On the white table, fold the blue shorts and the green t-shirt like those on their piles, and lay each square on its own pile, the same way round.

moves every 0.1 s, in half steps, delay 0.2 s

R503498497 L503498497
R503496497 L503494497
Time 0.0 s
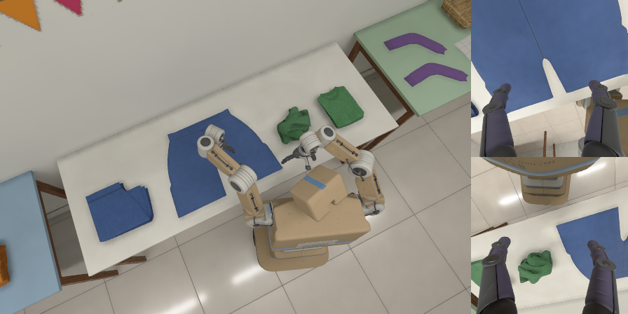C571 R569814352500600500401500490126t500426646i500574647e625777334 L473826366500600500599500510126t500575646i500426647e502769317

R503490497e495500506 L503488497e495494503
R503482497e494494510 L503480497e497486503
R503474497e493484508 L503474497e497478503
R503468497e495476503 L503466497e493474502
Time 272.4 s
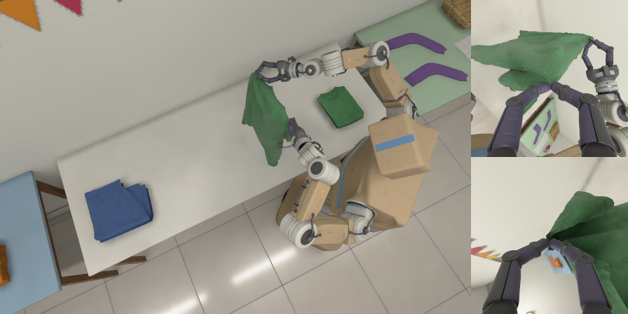C571 R520750428416547525535585460000t500491645i500507645e630725429 L549750367485561577483421559000t500510644i500494644e547728265

R506496500 L504498501
R507496501 L504498501
hold
hold
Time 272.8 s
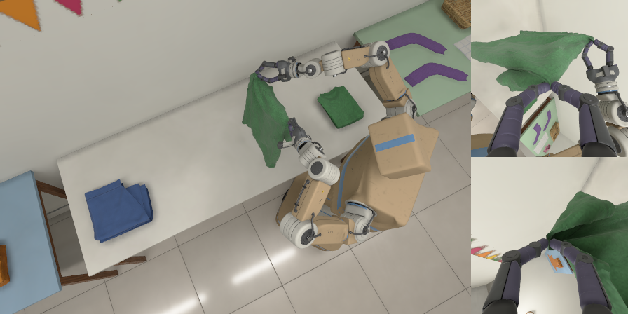C571 R520750428415547525535585460000t500491645i500507645e630725429 L549750367485561577483421559000t500510644i500494644e547727265

hold
hold
hold
hold
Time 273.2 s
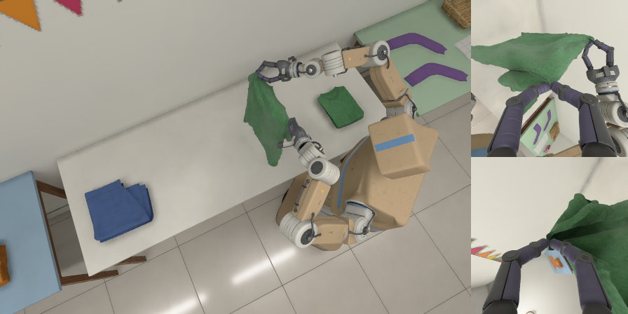C571 R521750428415547525535585460000t500491645i500507645e630725429 L549750367485561577483421559000t500510644i500494644e547727265

hold
hold
hold
B503504500
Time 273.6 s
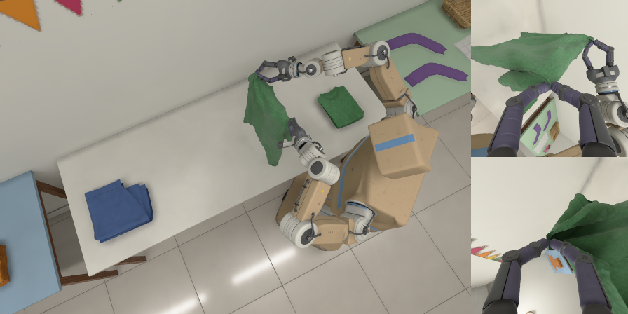C571 R521750428415547525535585460000t500491645i500507645e630725429 L549750367485561577483421559000t500510644i500494644e547727265

B509513500
B517524500
B524533500
B529541501
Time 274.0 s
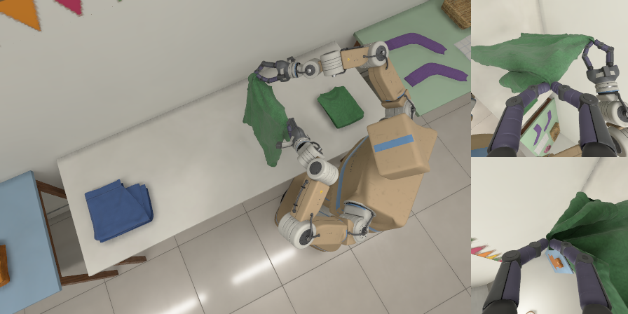C571 R518750427415547525535585460000t500491645i500507645e628725428 L547750366485562577483421559000t500510644i500494644e544727264

B533547501
B536551500
B536551500
B536551501
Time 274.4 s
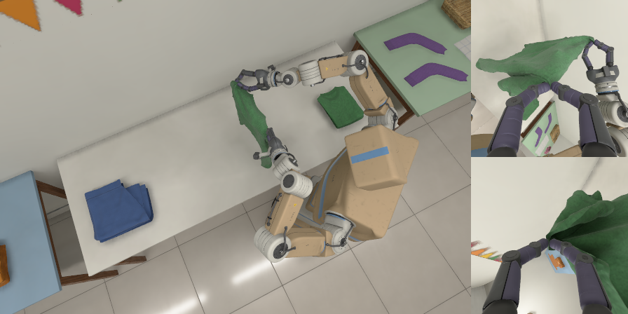C571 R496750416415547525536585460000t500491645i500507645e608725419 L524751355485561577483421559000t500510644i500494644e525728255

B533545501
B529541501
B523533500
L509496502 B516522500
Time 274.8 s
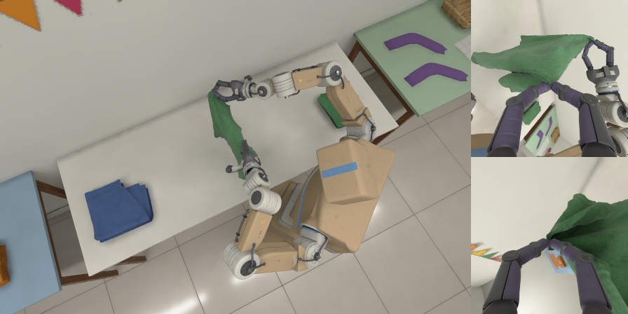C571 R472750405415547525535585461000t500491645i500507645e585725408 L501750344485561577483421559000t500510644i500494644e502727244

B509511500
hold
hold
hold
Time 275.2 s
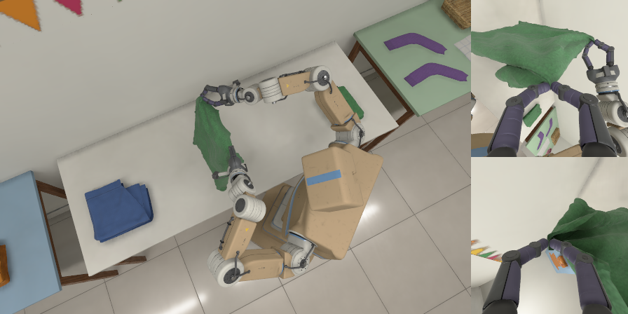C571 R463750401415547525535585461000t500491645i500507645e574724403 L492750340485561577483421559000t500510644i500494644e490727239

hold
hold
hold
hold
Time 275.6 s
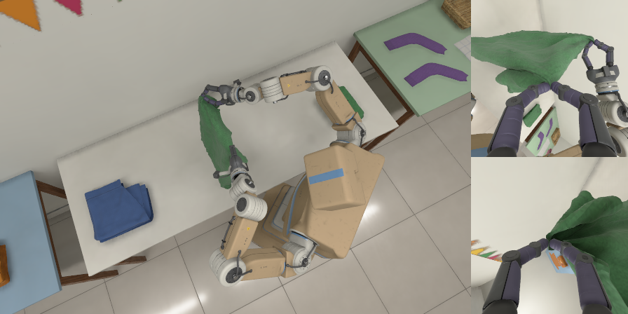C571 R464750401415547525535585461000t500491645i500507645e573725403 L493750340485561577483421559000t500510644i500494644e490727238

hold
hold
hold
R503502500 L503502500
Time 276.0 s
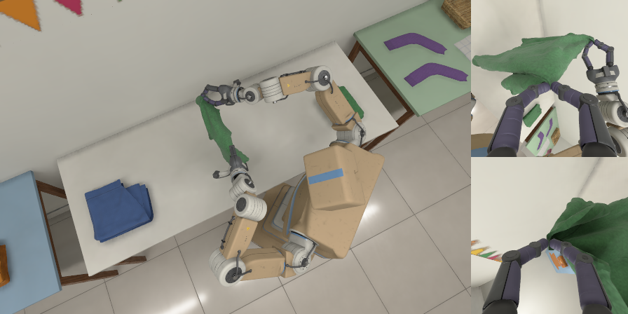C571 R464750401415547525535585460000t500491645i500507645e573725403 L493750340485561577483421559000t500510644i500494644e490727238

R513520503497498497500 L512518505495502496500
R522538509491498495500 L520538510491504495500
R526546513490498494500 L525546514490506494500
R526548513491498492500 L526548513488506492500
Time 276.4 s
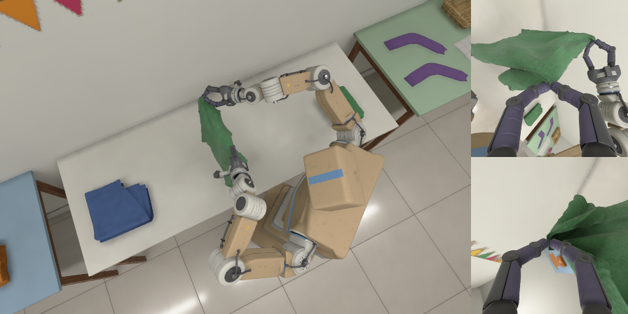C571 R465754401416549524537584459000t500491645i500507645e574725404 L494754340487563576482423561000t500510644i500494644e490728239

R526548513491498492500 L525548511488506492500
R525548511490498494500 L523546510489506491500
R526548510490498494500 L525548511489506491500
R525544508491498492500 L523544510490506494500
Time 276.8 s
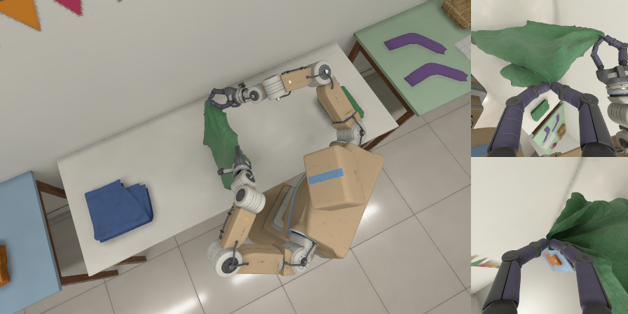C571 R470765404418555519542578454000t500491645i500507645e577730411 L499765343494570571481429568000t500510644i500494644e488730244

R516526506494498495500 L514526505
L506506500498502499500
L503498497
hold
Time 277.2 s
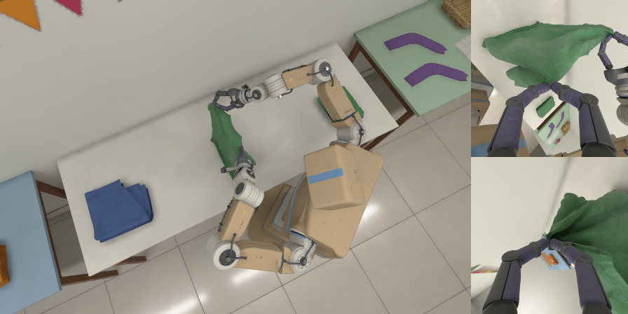C571 R474773406420559514545574450000t500491645i500507645e579734417 L502773345499574567480434573000t500510644i500494644e487733249

hold
hold
R501498498 L501496498
R500498497 L498496499
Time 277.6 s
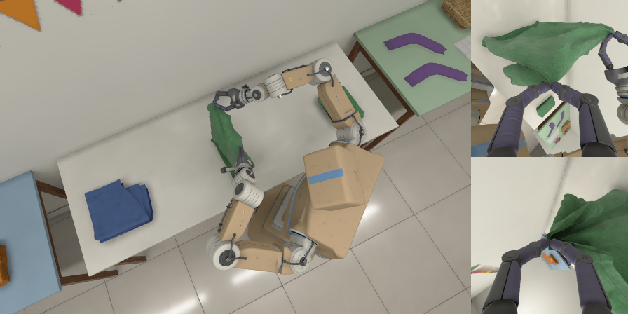C571 R474773406420559514545574450000t500491645i500507645e579734417 L503773345499574567480434573000t500510644i500494644e486734249

hold
R501496498
hold
hold
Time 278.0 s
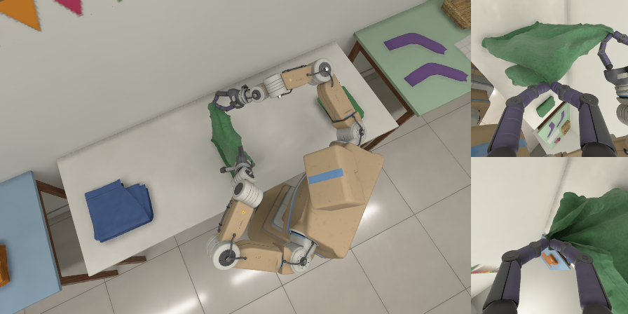C571 R473773406420559514546574450000t500491645i500507645e579734417 L502773345499574567480434573000t500510644i500494644e486734249

hold
hold
B498497500
B493489500
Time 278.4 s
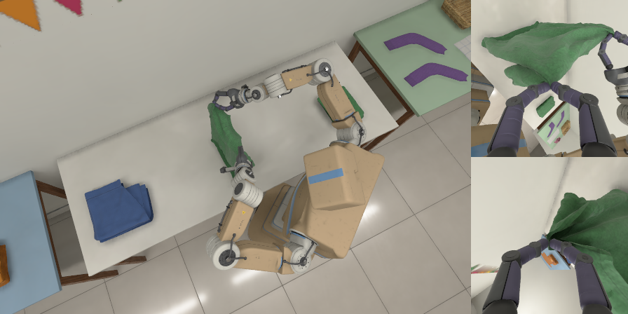C571 R473773406420559514546574450000t500491645i500507645e579734417 L502773345499574567480434573000t500510644i500494644e486734249

B485478501
B478469501
B473461500
B471459500
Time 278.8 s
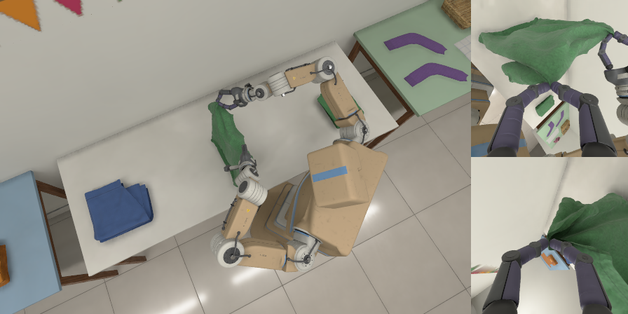C571 R479773409421559515546574450000t500491645i500507645e584734420 L508773348499574567480434573000t500510644i500494644e491733252

B472459501
B475463501
B479470500
B486481500
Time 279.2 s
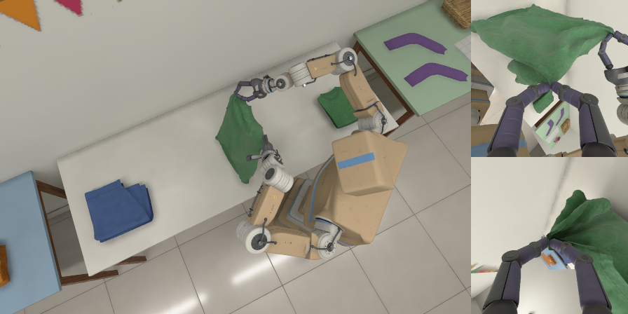C571 R499773419420559514546574450000t500491645i500507645e602734429 L528773358499574567480434573000t500510644i500494644e510733261

hold
hold
hold
hold
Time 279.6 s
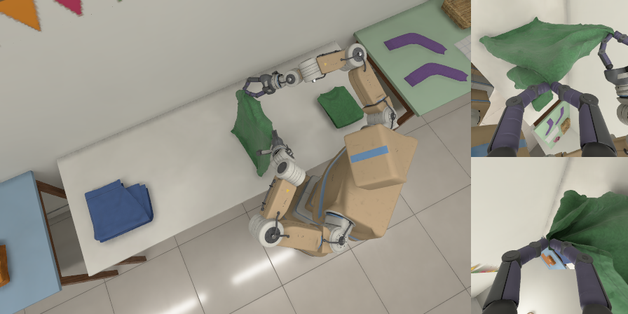C571 R507773422420559514546574450000t500491645i500507645e611734433 L536773362499574567480434573000t500510644i500494644e520734265

hold
hold
hold
hold
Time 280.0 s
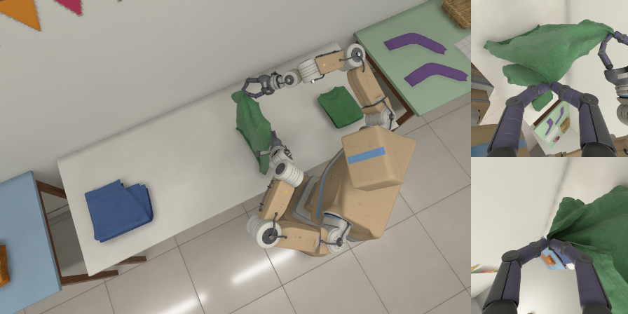C571 R506773422420559514546574450000t500491645i500507645e612734433 L535773361499574567480434573000t500510644i500494644e520734265

hold
hold
hold
hold
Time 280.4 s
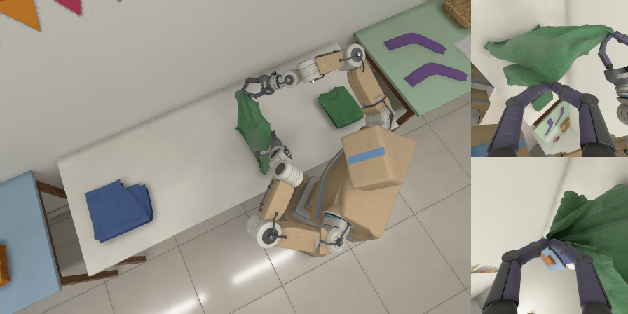C571 R506773422420559514546574450000t500491645i500507645e612734433 L535773361499574567480434573000t500510644i500494644e520734265

hold
R506528500494500495500 L504528498493504499500
R507558501488500489500 L507558501486506495500
R506572502484500488500 L507572504483506495500
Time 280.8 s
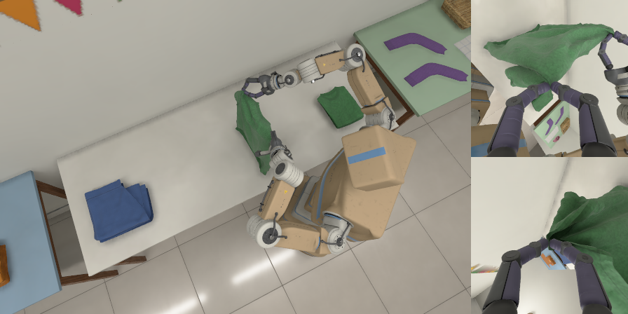C571 R506773422421559514546573450000t500491645i500507645e612734433 L535773361499575567480435573000t500510644i500494644e520734265

R506568502484498488500 L507570504483508495500
R510570501484498488500 L507572501481508497500
R510568501485500490500 L508568499484508497500
R507568501486500488500 L508568499484508497500
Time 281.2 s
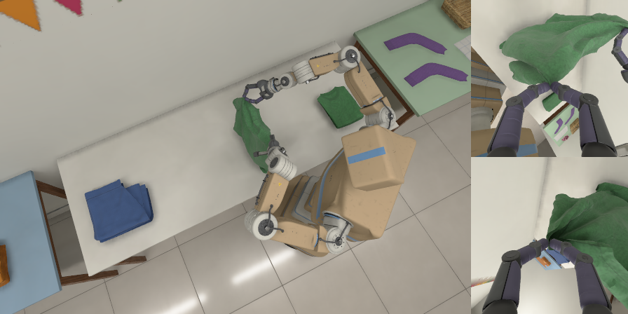C571 R507789422426567506553562442000t500491645i500507645e610741436 L536790362506583556482446582000t500510644i500494644e518739271

R507568501486498488500 L506568500483506495500
R507568501484498488500 L507570501483506495500
R507562501485500490500 L507564501484506497500
R506540500491500492500 L506540500490504499500
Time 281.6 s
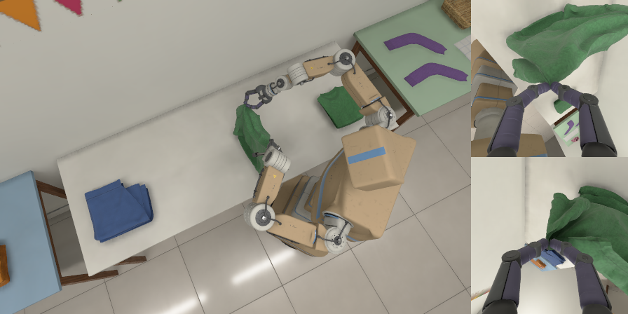C571 R509805423433574498558551436000t500491645i500507645e609749439 L538805362511589545486457589000t500510644i500493644e517744278

L503510497497502500500
hold
L501496496500500500500
hold
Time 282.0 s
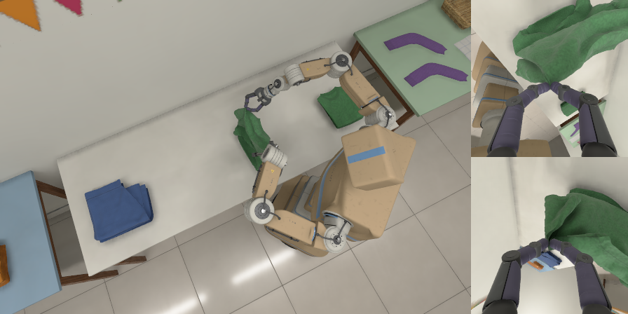C571 R509813423436577493560544434000t500491645i500507645e608754440 L538813362513591539488463592000t500510644i500493644e517748283

hold
hold
B497496500
B491487500
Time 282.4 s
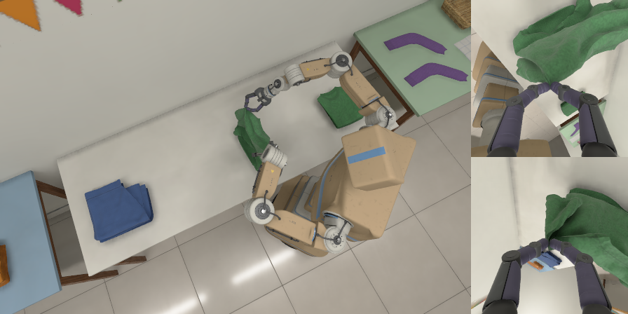C571 R509813423436577493560544434000t500491645i500507645e608754440 L538813362513591538488463592000t500510644i500493644e517748283

B484477501
L510496504 B479468501
B474461501
B471457501
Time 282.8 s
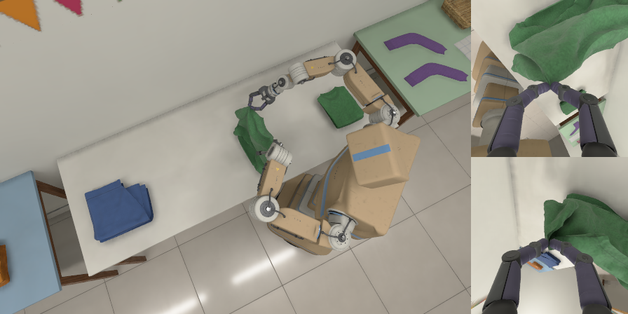C571 R516813426436577493561545434000t500491645i500507645e613754443 L545813365514591539487463592000t500510644i500493644e523748285

B469455501
B471457501
B473461501
B477467501
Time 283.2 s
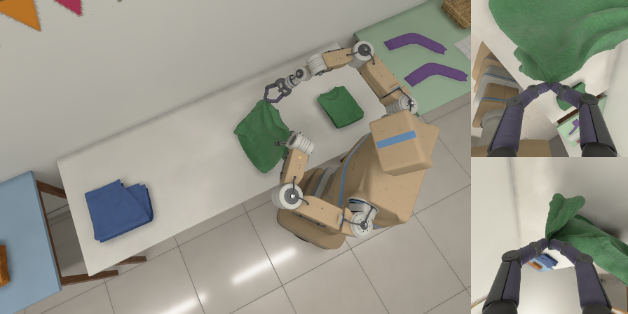C571 R537813437436577493561545434000t500491645i500507645e632754453 L566813376513591538487463592000t500510644i500493644e542748295

B484476501
B491486501
hold
hold
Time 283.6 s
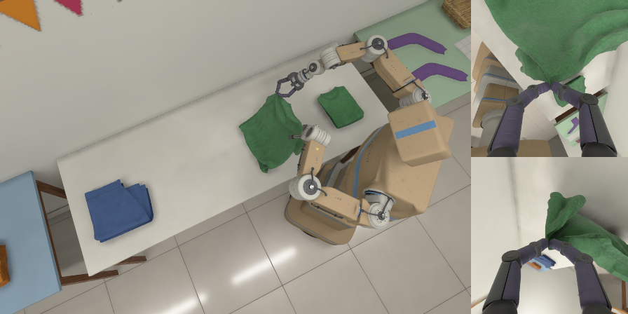C571 R550813444436577493561545434000t500491645i500507645e647754460 L580813383513591538487463592000t500510644i500493644e558748303

hold
hold
hold
hold
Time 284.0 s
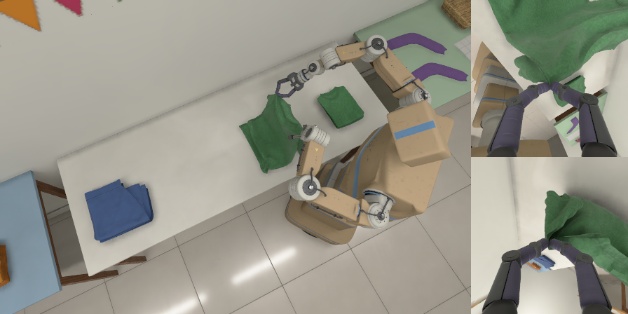C571 R550813443436577493561544434000t500491645i500507645e648754461 L579813383513591539487463592000t500510644i500493644e559748303

hold
hold
hold
hold
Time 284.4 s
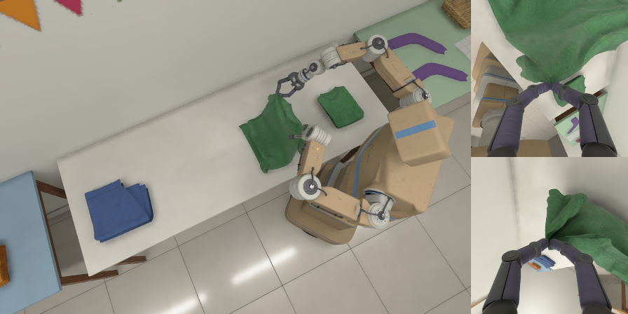C571 R550813444436577493561545434000t500491645i500507645e648754461 L580813383513591539487463592000t500510644i500493644e559748304

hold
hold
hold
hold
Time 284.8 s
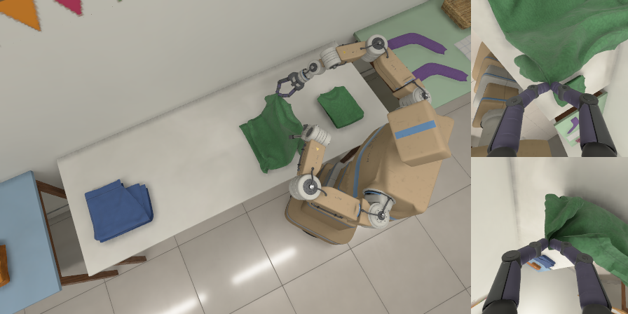C571 R550813444436577493561545434000t500491645i500507645e648754461 L580813383513591539487463592000t500510644i500493644e559748303

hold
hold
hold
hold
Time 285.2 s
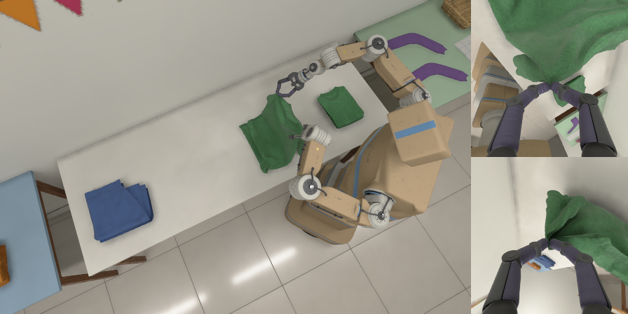C571 R550813444436577493561545434000t500491645i500507645e648754461 L580813383513591539487463592000t500510644i500493644e559748303

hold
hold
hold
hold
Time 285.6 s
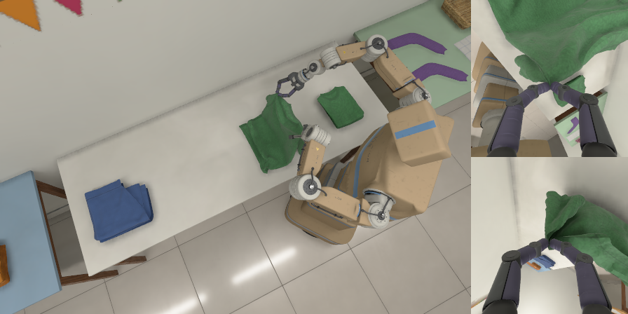C571 R550813444436577493561545434000t500491645i500507645e648754461 L580813383513591539487463592000t500510644i500493644e559748303

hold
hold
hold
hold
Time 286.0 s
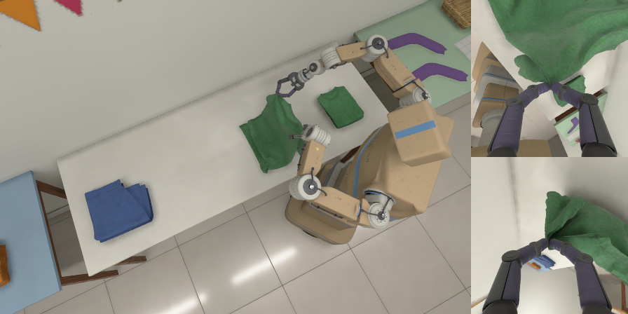C571 R550813444436577493561545434000t500491645i500507645e648754461 L580813383513591539487463592000t500510644i500493644e559748303

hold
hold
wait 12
R488468489503500508500 L486468488503496505500
R472440481508500515500 L470440479506494511500
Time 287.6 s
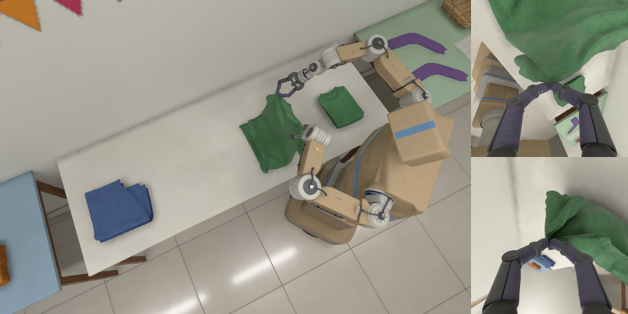C571 R550813444436577493561545434000t500491645i500507645e648754461 L580813383513591539487463592000t500510644i500493644e559748303

R467428474511502518500 L466428475508492512500
R466428475511502521500 L466428475508492512500e512450460
R465430477511500521500 L465428477508492512500e516446458
R466430478510500519500 L465430477508492512500e516456464
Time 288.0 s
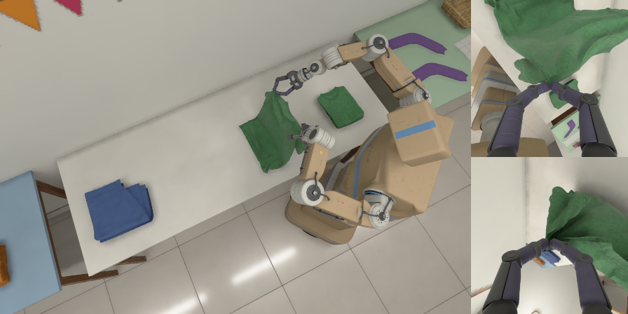C571 R544801440428570497555554437000t500491645i500507645e647750459 L573801380505590543485458589000t500510644i500493644e560742298

R469430478510502519500 L466430478508492512500e519458463
R468430479508502521500 L466430478508492512500e522458466
R469432481503500524500 L468430479508492512500
R471432482497498527500 L469430481509490511500
